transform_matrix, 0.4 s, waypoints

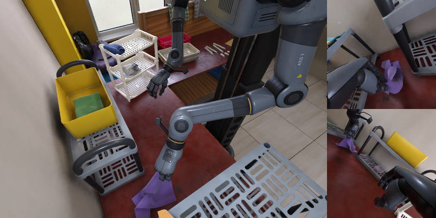R 337 -93 131, 28 12 -95, 86 41 31, 30, tips 17 23 124, 26 70 125, 6 70 124, -15 70 121. L 441 314 126, -1 0 -100, -73 -68 1, 0, tips 17 -35 125, 24 -52 125, 6 -52 125, -13 -47 121. Base. Camera 500 534 743, -19 -63 -75, -94 33 -3
right matrix: -0.426 0.860 0.280 0.337 0.905 0.408 0.124 -0.093 -0.008 0.306 -0.952 0.131; gripper: 0.030; thumb: 0.017 0.023 0.124; index: 0.026 0.070 0.125; middle: 0.006 0.070 0.124; ring: -0.015 0.070 0.121
left matrix: 0.685 -0.729 -0.010 0.441 -0.729 -0.685 -0.001 0.314 -0.006 0.008 -1.000 0.126; gripper: 0.000; thumb: 0.017 -0.035 0.125; index: 0.024 -0.052 0.125; middle: 0.006 -0.052 0.125; ring: -0.013 -0.047 0.121
base: 0.000 0.000 0.000

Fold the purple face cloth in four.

right matrix: -0.426 0.860 0.280 0.337 0.905 0.408 0.124 -0.093 -0.008 0.307 -0.952 0.131; gripper: 0.031; thumb: 0.017 0.024 0.123; index: 0.026 0.071 0.125; middle: 0.006 0.070 0.125
left matrix: 0.554 -0.832 0.000 0.420 -0.832 -0.554 -0.014 0.286 0.012 0.008 -1.000 0.177; thumb: 0.019 -0.059 0.116; index: 0.023 -0.038 0.120; middle: 0.006 -0.045 0.122
base: 0.000 0.000 0.001
